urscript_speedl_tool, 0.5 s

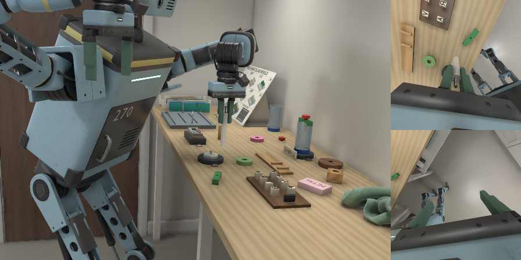R -172 102 866, 0 100 0, -42 0 -91, 110. L 110 284 1296, 1 100 0, -95 1 -30, 17. Base. Camera 461, 1 24 97, 100 -5 0

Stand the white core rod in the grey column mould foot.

speedl(in_tool([0.000, 0.000, 0.000, 0.00, 0.00, 0.00]), a=5) # right
rq_move(0) # right
speedl(in_tool([0.000, 0.000, 0.000, 0.00, 0.00, 0.00]), a=5) # left
rq_move(225) # left
set_base([-0.120, 0.135, -0.003])
